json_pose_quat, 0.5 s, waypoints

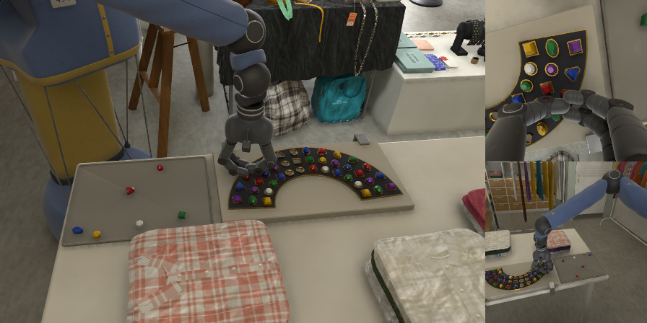R 819 29 16, 0 0 -100, -80 -59 0, 0, tips 0 -6 156, 15 5 157, -15 5 159. Base. Camera 1339 -530 725, -52 54 -66, 70 71 3
{"arm": {"position": [0.819, 0.029, 0.016], "rotation": [0.002, 0.893, -0.450, 0.000], "gripper": 0.000, "thumb": [0.000, -0.006, 0.156], "index": [0.015, 0.005, 0.157], "middle": [-0.015, 0.005, 0.159]}, "base": [0.000, 0.000, 0.000]}

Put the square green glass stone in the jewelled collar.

{"arm": {"position": [0.816, 0.024, 0.045], "rotation": [0.002, 0.893, -0.450, -0.002], "thumb": [0.000, -0.002, 0.154], "index": [0.015, 0.001, 0.156], "middle": [-0.015, 0.000, 0.156]}}
